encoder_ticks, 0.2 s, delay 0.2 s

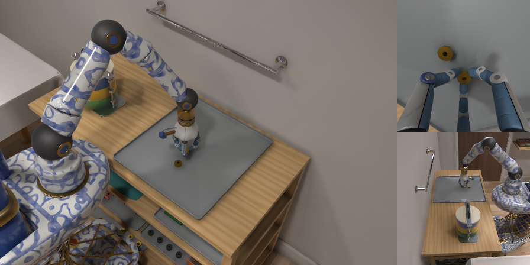R joints -2 40 -32 111 34 38 -85, 462 -173 35, 0 -1 -100, 83 56 0, 22, tips 0 -17 146, 17 10 146, -18 10 146. Torso joints 464. Base. Camera -299 -773 1121, 57 41 -71, 63 -78 5
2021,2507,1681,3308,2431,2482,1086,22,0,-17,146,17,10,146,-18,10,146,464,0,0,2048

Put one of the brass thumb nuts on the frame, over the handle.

1864,2391,1677,3365,2321,2512,1054,7,0,-11,143,7,4,142,-8,4,142,463,0,0,2048
